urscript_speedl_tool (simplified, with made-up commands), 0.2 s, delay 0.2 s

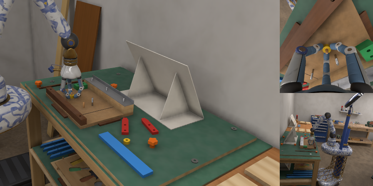R -274 549 1205, 1 100 1, 60 -1 80, 21, tips 0 -18 146, 17 10 146, -16 9 146. Base. Camera 593, 3 39 92, 100 -8 0

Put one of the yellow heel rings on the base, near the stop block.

speedl(in_tool([0.000, 0.000, 0.000, 0.00, 0.00, 0.00]), a=5)
rq_move(182)
set_thumb([0.000, -0.017, -0.001])
set_index([0.007, 0.006, -0.001])
set_middle([-0.016, 0.005, -0.001])
set_base([0.000, 0.000, 0.00])
